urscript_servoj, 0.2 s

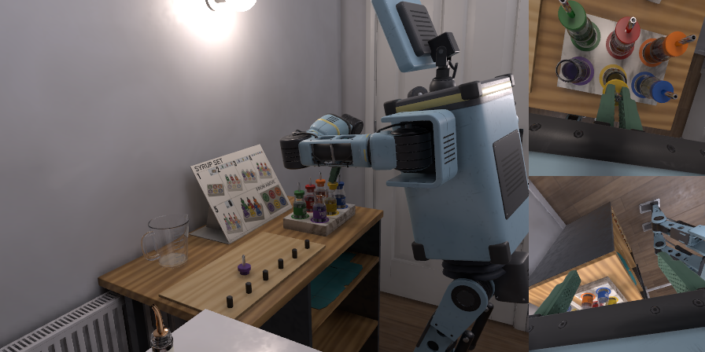R joints 145 93 -119 125 -72 93 129, 312 -394 1095, 2 25 -97, -100 8 0, 110. L joints 97 10 -85 105 66 -98 -81, 433 -19 1036, 33 3 -94, 13 -99 1, 8. Torso joints 494. Base. Camera -428 1278 1470, 66 -71 -26, -74 -67 -5
servoj([2.5315, 1.6231, -2.0704, 2.1830, -1.2650, 1.6160, 2.2587]) # right
rq_move(0) # right
servoj([1.7014, 0.1805, -1.4758, 1.8285, 1.1588, -1.7161, -1.4122]) # left
rq_move(237) # left
set_torso([0.494])
set_base([0.000, 0.000, 0.0000])

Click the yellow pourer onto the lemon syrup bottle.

servoj([1.6997, 0.1812, -1.4818, 1.8134, 1.1540, -1.7107, -1.4273]) # left
rq_move(255) # left
